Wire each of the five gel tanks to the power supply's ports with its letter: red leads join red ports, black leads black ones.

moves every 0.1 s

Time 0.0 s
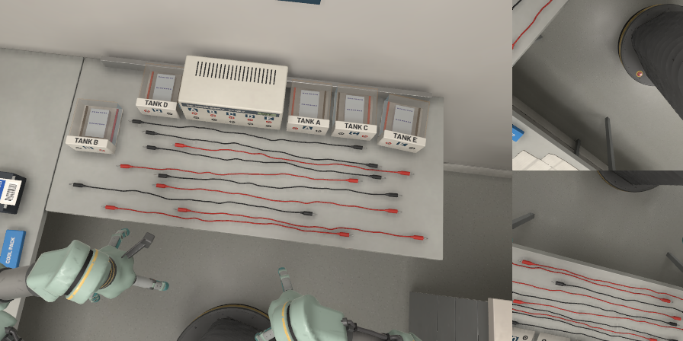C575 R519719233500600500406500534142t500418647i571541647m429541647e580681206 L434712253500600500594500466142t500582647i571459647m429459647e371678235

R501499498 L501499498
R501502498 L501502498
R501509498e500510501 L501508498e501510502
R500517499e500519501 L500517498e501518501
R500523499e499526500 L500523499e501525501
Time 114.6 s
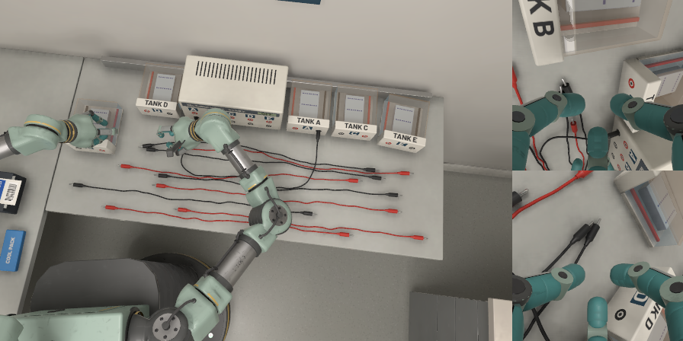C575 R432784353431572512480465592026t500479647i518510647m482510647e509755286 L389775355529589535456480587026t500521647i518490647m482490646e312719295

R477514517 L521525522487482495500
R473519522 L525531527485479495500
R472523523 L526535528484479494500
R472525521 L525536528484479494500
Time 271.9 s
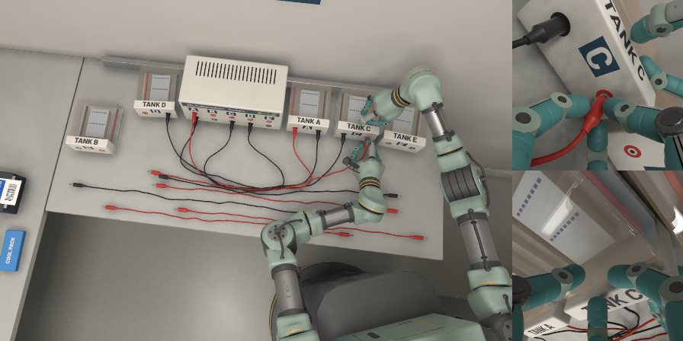C575 R586788371463593497511501401024t500479647i516509646m482510647e633747309 L588799352511542590505409542015t500514646i515492647m487492647e516771272

Ri521510507 L496498486501503500500t500497500i496501500m505503499
Ri521511506 L497498490501503500500t500497500i495502500m502501499
L498499494t500498499i496502498m505503497
Ri521512506 Lt500490495i487508492m514508492
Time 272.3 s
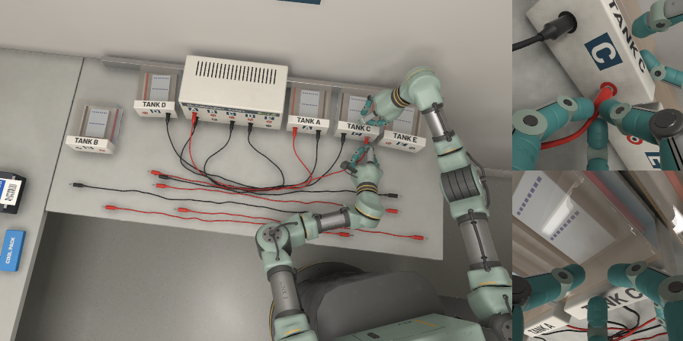C575 R585788371463593497511501401024t500479647i517508646m482510647e633748309 L587798348514541590507409540006t500510646i510494647m490495646e512772271

L500499500t500497499i495503498m505503498
Ri521513506 L500499502t500492496i487506493m511506493
Ri522513506 L500498504t500486492i479511486m519510486
R500508496 L500498507t500503501i501498501m499499501
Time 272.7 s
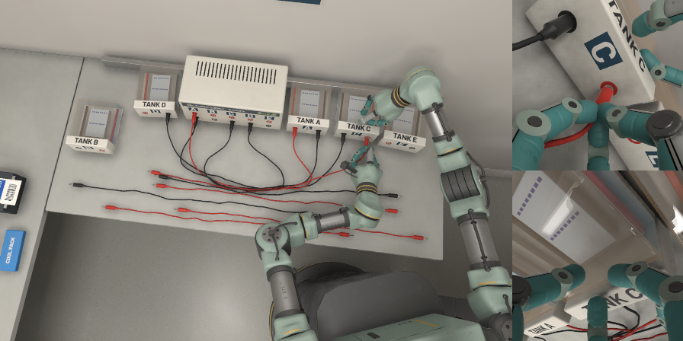C575 R585788371463593497511501401024t500479647i517508646m482510647e633748308 L587798348515541590507409540000t500506644i506497645m494497644e512772271

R499509495i522514506 L500497509t500499500i496502498m504502498
L499497511i496502498
Ri522516506 L499497512
L499498512t500498499i494504497m507504497
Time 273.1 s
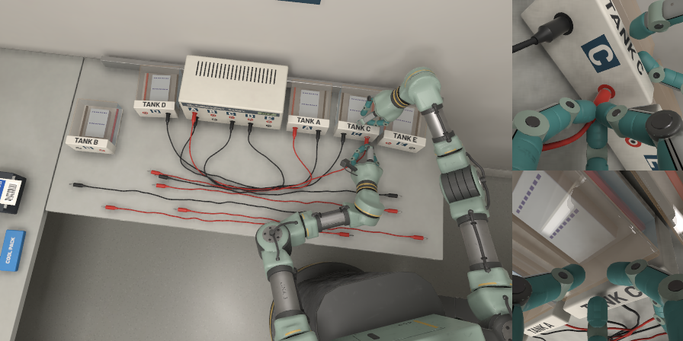C575 R585788371463593497511502401025t500479647i518507646m482510647e633748308 L587798349515541590507409541001t500506645i508495646m492495645e513770272

Ri521518506 L499498511t500497499i492505496m508505496
Lt500497498i491506495m509506495
Ri521519506 Lt500496497i490507494m510507494
Ri521520506 Lt500495497i489507493m511508493
Li488508493m512508493
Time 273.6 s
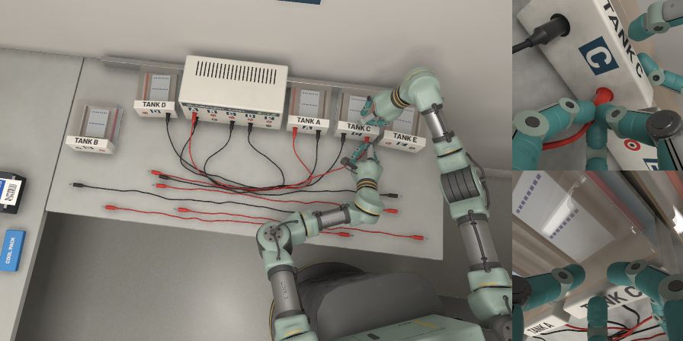C575 R585788371463593498511502401025t500479647i518507646m482510647e633748308 L587798351515542590507409541000t500505644i508495646m492495645e513770272

Ri521521506 Lt500494497i487508492m513509492
Ri521522506 Lt500493496i486509491m514509491
R500508497 L499498506
R500502497i521523506 L499498501500500500500t500498498i491506494m509506494
R499495497 L498499496t500508502i502500499m499500499
R500494497i521522505 L498498492t500515503i509495501m491496501
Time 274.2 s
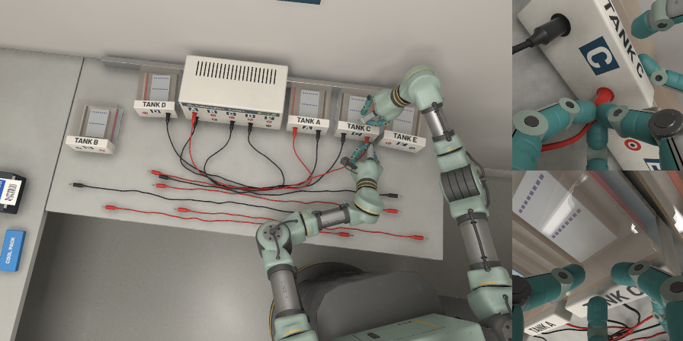C575 R585787371463593497511501401027t500479647i520512648m482510647e633747309 L587798351516542589507409541004t500509644i509495645m491495645e513770272

R500493496 L497495488500500500500t500515503i511494502m490494502
R501483495i517518503 L498483485m490494502
R501472494i513516502 L498472485t500503501i504498501m496497501
R501472494i508514501 L499473489i501500500m499500500
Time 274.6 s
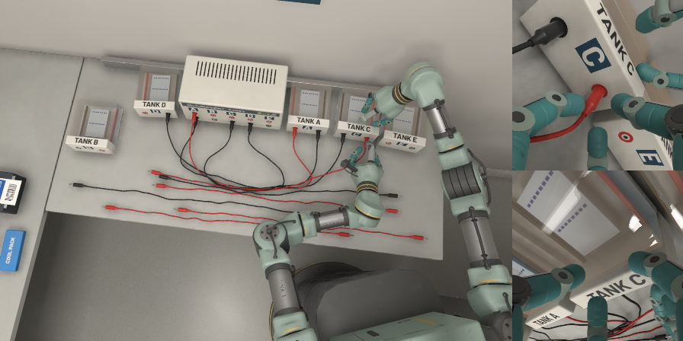C575 R585784371463593497511501401037t500479647i533518651m482510647e633745309 L587795348516542589507409541027t500521647i518489647m481489647e511770272

R500479495i499509499 L499481493t500499500
Ri489493498
Ri485485496 Lm501500500
Ri487485496
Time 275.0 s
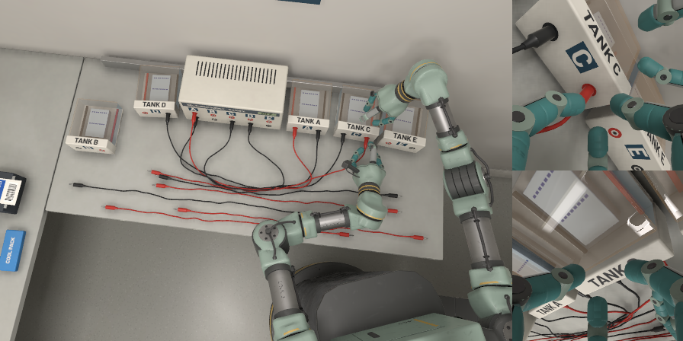C575 R585779370463593496510500401033t500479647i526520650m482510647e633743309 L587791346516542589507409541026t500521647i518490647m482490647e511769272

Ri492491497
hold
Re502493501
Re505489502
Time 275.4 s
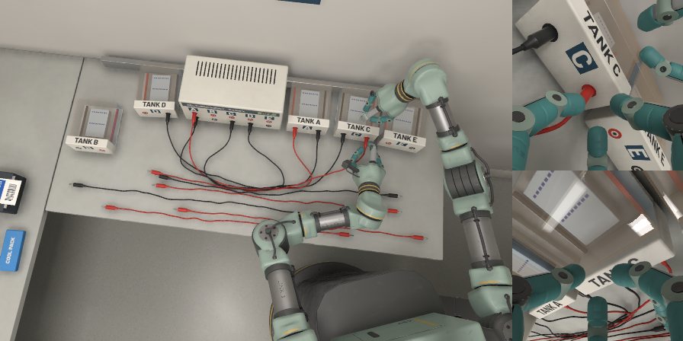C575 R585779371463593496510500401026t500479647i518511647m482510647e633743309 L587791346516542589507409541025t500521647i518490647m482490647e510769272

Re509485502
Re508483503 L499499499
Re507482503
Re506483502
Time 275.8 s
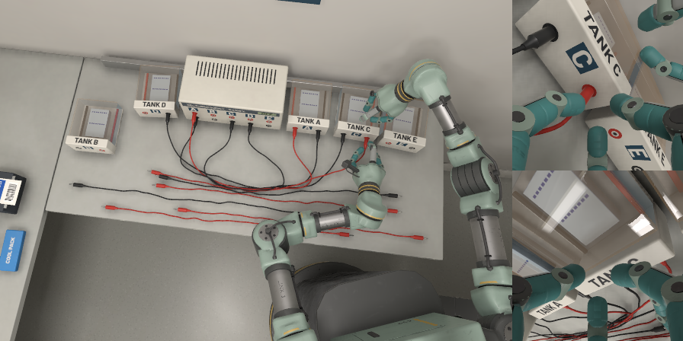C575 R585779371463593496510500401026t500479647i518511647m482510647e637739310 L587791346516542589507409541025t500521647i518490647m482490647e510769272

Re504481503
Re504480502
Re501482502
Re500482502
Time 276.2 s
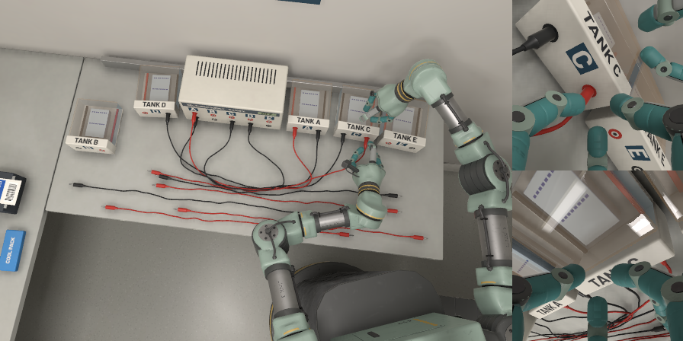C575 R585779371463593496510500401026t500479647i518511647m482510647e640733311 L586791346516542589507409541025t500521647i518490647m482490647e510769272

Re500481501
Re498482501
Re496481501 Le500498501
Re495482500
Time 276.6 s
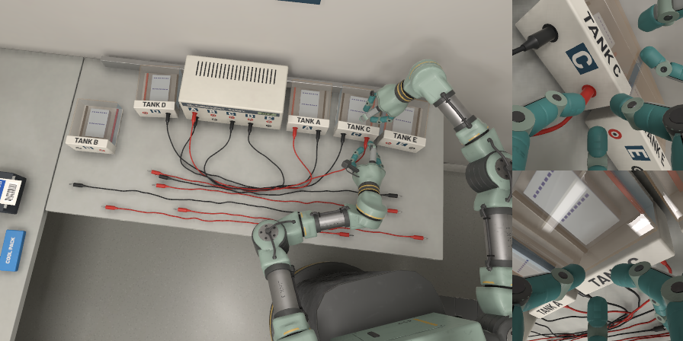C575 R585779371463593496510500401026t500479647i518511647m482510647e642727311 L586791346516542589507409541025t500521647i518490647m482490647e510769272

R500498498e494483500
Re494489500
hold
hold
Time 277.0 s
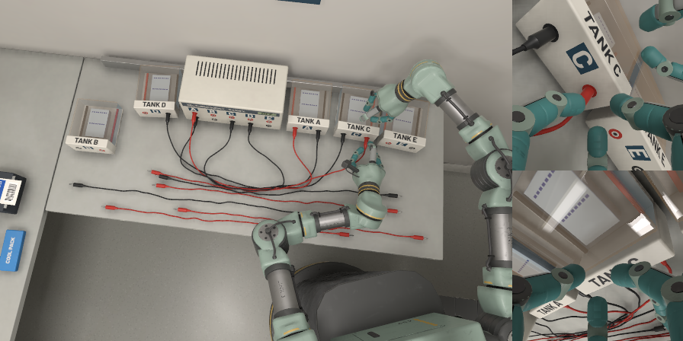C575 R585779371463593496510500401026t500479647i518511647m482510647e642723311 L586791346516542589507409541025t500521647i518490647m482490647e510768273

hold
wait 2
R496494493504495501500 L489497498494499496500
R492490488508490502500 L479495497488497492500
R487486482512486503500 L467492497482496488500
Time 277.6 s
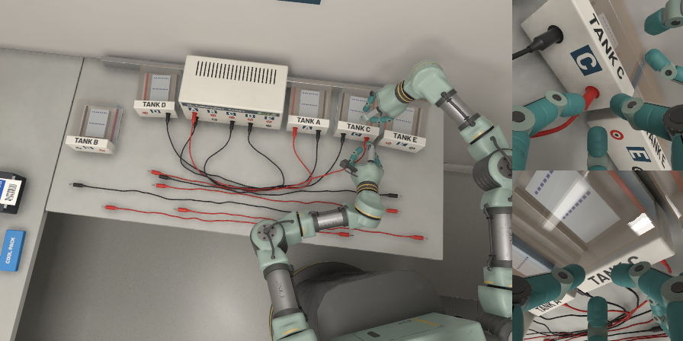C575 R585779370463593497512502401026t500479647i518511647m482510647e644722310 L585791346516544589505410543025t500521647i518490647m482490647e508768272

R482484477514484503500 L461490496480496486500
R480486474514484504500e521494497 L456490495479496485500
R478489472514484504500 L454490495478495485500
R478493472514484504500 L454490495478495486500
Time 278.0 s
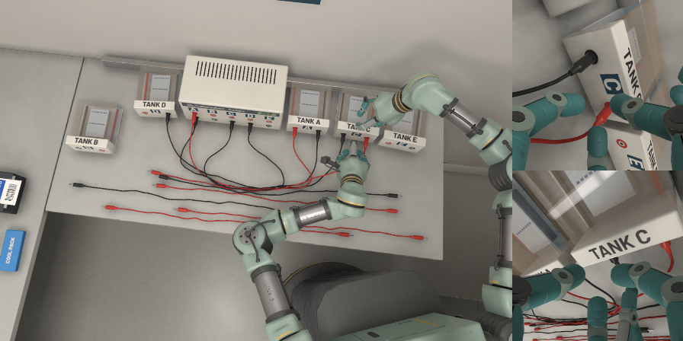C575 R579775363459591504529518406026t500479647i518511647m482510647e652720309 L572789345520560577489423563025t500520647i518490647m482489647e497763271

R477498471514483504500 L454490496478495486500
R478502471514483504500 L454490496478496486500
R477506471514483504500 L454491496478496486500
R478509472514483504500 L454491496478495485500
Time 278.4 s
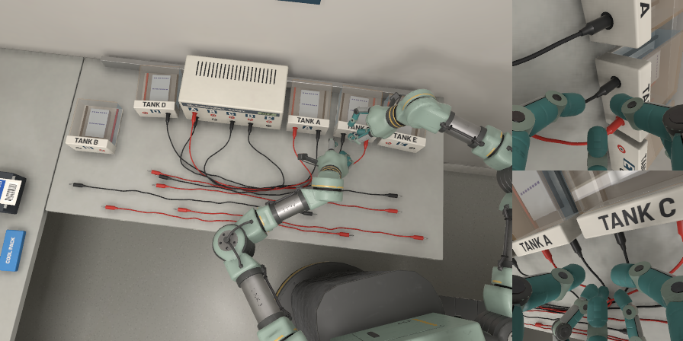C575 R572775355454588510544532416026t500479647i518511647m482510647e657721308 L559787343526573563476442577025t500520647i518490647m482489647e485756268

R479512474514484504500 L454490496479495485500
R481515475514483504500 L454490496479495485500
R483517477514484504500 L455491496479495486500
R485517480515483504500 L460492496478496486500
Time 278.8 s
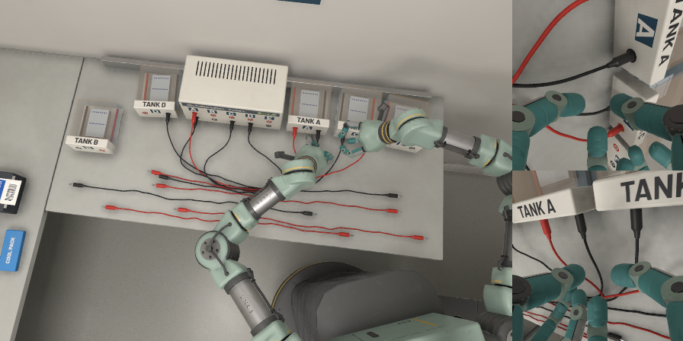C575 R567778349449585514554544428026t500479647i518511647m482510647e660726308 L547785342534580550465462585025t500520647i518490647m482489647e476750264

R488516484514484504500 L466493496479496486500
R492511489510488503500e502513499 L477494497485497490500
Re502506499 L487495498491498494500
hold
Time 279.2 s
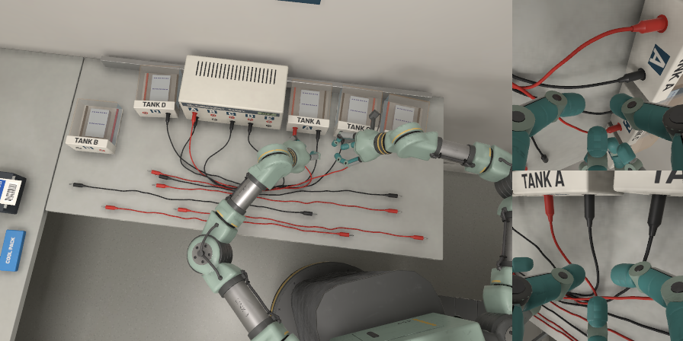C575 R563783344443581516563555445026t500479647i518511647m482510647e661731307 L537784341544583535458485589025t500520647i518490647m482489647e472746262

hold
hold
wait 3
R500499499 L501499498
R500499500 L502499498
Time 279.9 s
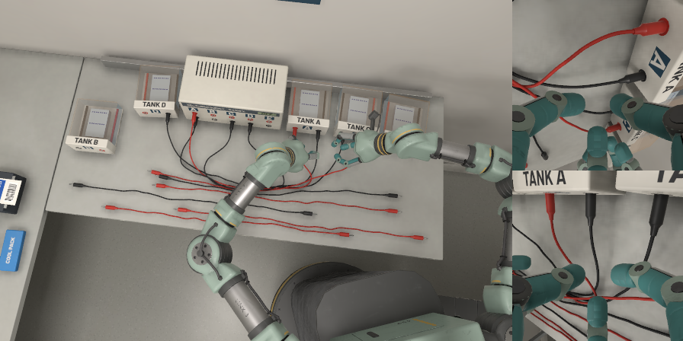C575 R563784344443580516563556446026t500479647i518511647m482510647e661731307 L536784341544583534457487589025t500520647i518490647m482489647e472746262

hold
hold
hold
hold
B501502501
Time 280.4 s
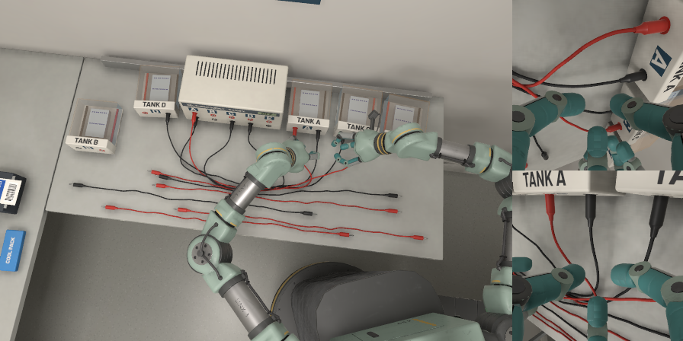C575 R563784345443581516563555446026t500479647i518511647m482510647e661731307 L536784340544583534457486589025t500520647i518490647m482489647e472746262

B504510503
R500499499 B509520507
R497500499 L496499499500500499500 B514532511
B519541515
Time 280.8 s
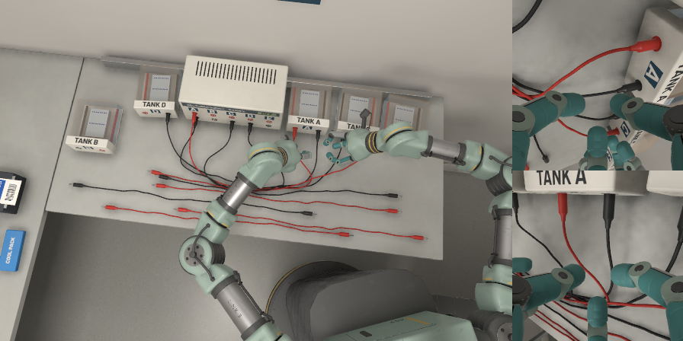C575 R554783345442580515563556447026t500479647i518511647m482510647e651731310 L528783341543583534456486589025t500520647i518490647m482489647e464746261

B522550517
L498499499 B525556519
B527561521
R501497498501500500500 B528564522
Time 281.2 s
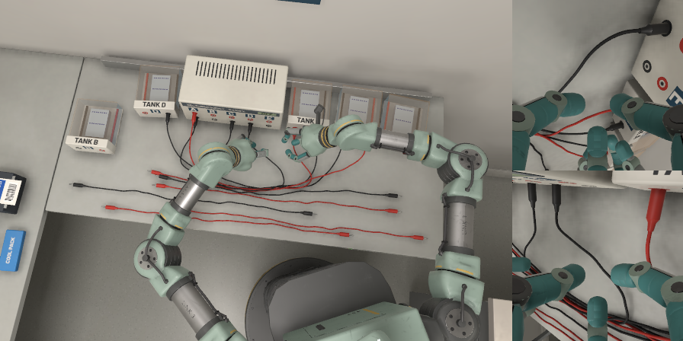C575 R521784348442581512567555450026t500479647i518511647m482510647e622731317 L495784342542583537451487586025t500520647i518490647m482489647e436746259

B527564522
B527563522
B526559521
B523553519
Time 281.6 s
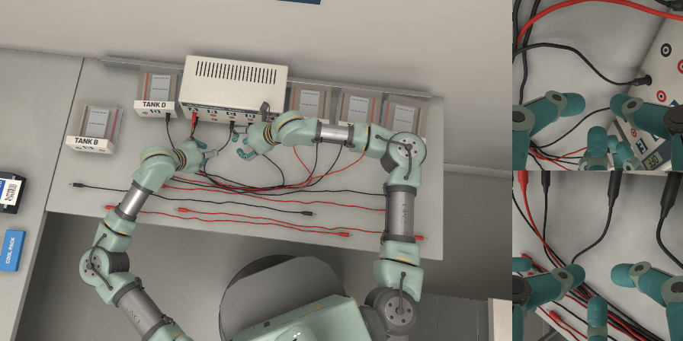C575 R484784348441581509570556455026t500479647i518511647m482510647e587731324 L458784340540583539446487583025t500520647i518490647m482489647e405746254

R502499499 B520546516
L504498499 B516537513
B512527509
B507515506
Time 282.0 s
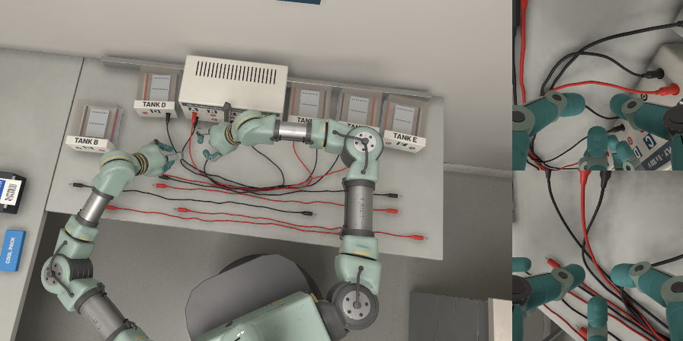C575 R460784346441581507572555457026t500479647i518511647m482510647e565731326 L435784338539583541443487581025t500520647i518490647m482489647e386746250

hold
hold
hold
hold
